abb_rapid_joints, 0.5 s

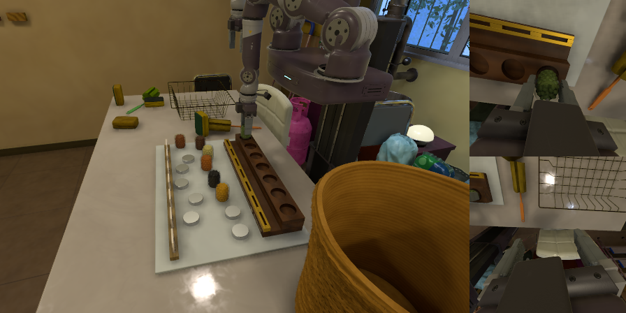R joints 65 7 14 128 0 31 -79, 180 -441 360, 0 1 -100, 24 -97 0, 94. L joints -63 67 1 112 35 0 28, 216 -116 103, 0 0 -100, 0 -100 0, 45. Torso joints 984. Base. Camera 512 809 582, -22 -81 -54, -97 24 3
T_ROB_R: MoveAbsJ [64.6,7.0,14.4,128.0,0.4,30.7,-79.1], vmax, fine, tool0;
T_ROB_R: g_MoveTo 94.0;
T_ROB_L: MoveAbsJ [-62.9,66.7,1.4,112.0,34.6,-0.2,28.4], vmax, fine, tool0;
T_ROB_L: g_MoveTo 44.8;
Set_torso [984.0];
Set_base [0.0,0.0,0.0];

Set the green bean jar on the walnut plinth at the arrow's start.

T_ROB_L: MoveAbsJ [-62.9,64.8,10.2,105.0,33.8,-0.2,29.2], vmax, fine, tool0;
T_ROB_L: g_MoveTo 35.4;
Set_base [-0.1,0.0,0.0];
